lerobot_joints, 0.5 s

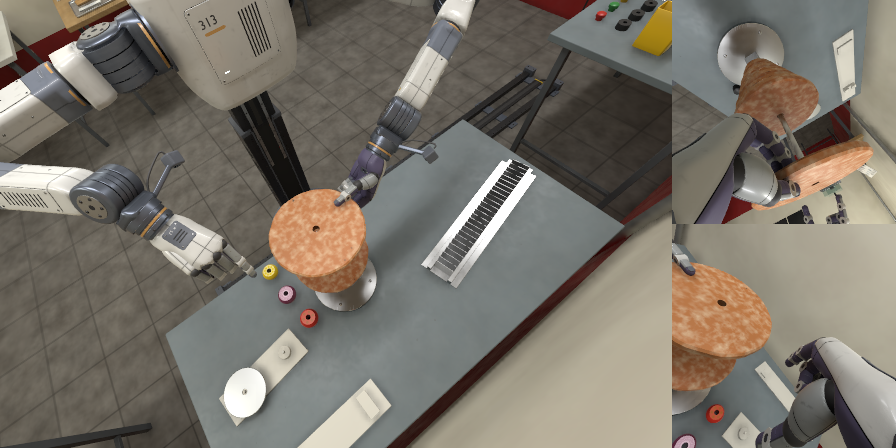R joints 97 84 -103 131 -116 44 -147, 468 -275 1125, 13 6 -99, 90 41 14, 60, tips 15 -5 124, 15 98 125, 6 43 74, -10 41 66, -21 39 59. L joints 73 45 -100 111 -77 17 -37, 488 -32 1081, 17 -98 13, -2 13 99, 8, tips 12 -25 127, 21 -47 119, 5 -48 117, -10 -38 59, -21 -38 54. Torso joints 831. Base. Camera 797 -174 1634, -45 17 -87, 59 80 -15
{"right_j1.pos": 96.6, "right_j2.pos": 84.5, "right_j3.pos": -102.7, "right_j4.pos": 131.3, "right_j5.pos": -116.4, "right_j6.pos": 44.4, "right_j7.pos": -146.9, "right_grip.pos": 63, "right_thumb_x.pos": 14.8, "right_thumb_y.pos": -4.6, "right_thumb_z.pos": 124.2, "right_index_x.pos": 15.2, "right_index_y.pos": 98.0, "right_index_z.pos": 125.4, "right_middle_x.pos": 6.0, "right_middle_y.pos": 43.2, "right_middle_z.pos": 73.8, "right_ring_x.pos": -10.0, "right_ring_y.pos": 40.6, "right_ring_z.pos": 66.1, "right_little_x.pos": -21.4, "right_little_y.pos": 39.3, "right_little_z.pos": 59.2, "left_j1.pos": 73.0, "left_j2.pos": 44.6, "left_j3.pos": -100.1, "left_j4.pos": 110.6, "left_j5.pos": -76.8, "left_j6.pos": 16.5, "left_j7.pos": -36.7, "left_grip.pos": 8, "left_thumb_x.pos": 11.8, "left_thumb_y.pos": -24.6, "left_thumb_z.pos": 126.8, "left_index_x.pos": 20.6, "left_index_y.pos": -46.6, "left_index_z.pos": 118.7, "left_middle_x.pos": 5.2, "left_middle_y.pos": -48.0, "left_middle_z.pos": 117.0, "left_ring_x.pos": -9.8, "left_ring_y.pos": -37.9, "left_ring_z.pos": 59.1, "left_little_x.pos": -21.1, "left_little_y.pos": -37.7, "left_little_z.pos": 54.4, "t1.pos": 830.8, "forward.pos": 0.0, "left.pos": 0.0, "turn_left.pos": 0.0}

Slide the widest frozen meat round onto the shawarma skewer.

{"right_j1.pos": 96.6, "right_j2.pos": 84.5, "right_j3.pos": -102.7, "right_j4.pos": 131.4, "right_j5.pos": -116.5, "right_j6.pos": 44.4, "right_j7.pos": -146.8, "right_grip.pos": 63, "right_thumb_x.pos": 14.9, "right_thumb_y.pos": -4.4, "right_thumb_z.pos": 124.0, "right_index_x.pos": 14.9, "right_index_y.pos": 98.8, "right_index_z.pos": 124.8, "right_middle_x.pos": 6.0, "right_middle_y.pos": 43.0, "right_middle_z.pos": 74.0, "right_ring_x.pos": -10.1, "right_ring_y.pos": 40.4, "right_ring_z.pos": 65.8, "right_little_x.pos": -20.8, "right_little_y.pos": 39.6, "right_little_z.pos": 59.3, "left_j1.pos": 76.7, "left_j2.pos": 44.1, "left_j3.pos": -103.5, "left_j4.pos": 111.7, "left_j5.pos": -81.2, "left_j6.pos": 16.7, "left_j7.pos": -29.9, "left_grip.pos": 0, "left_thumb_x.pos": 11.7, "left_thumb_y.pos": -64.2, "left_thumb_z.pos": 113.7, "left_index_x.pos": 19.2, "left_index_y.pos": -31.4, "left_index_z.pos": 108.5, "left_middle_x.pos": 4.7, "left_middle_y.pos": -31.8, "left_middle_z.pos": 104.7, "left_ring_x.pos": -9.9, "left_ring_y.pos": -37.9, "left_ring_z.pos": 58.8, "left_little_x.pos": -20.6, "left_little_y.pos": -37.7, "left_little_z.pos": 55.1, "t1.pos": 830.9, "forward.pos": 0.0, "left.pos": 0.1, "turn_left.pos": 0.0}
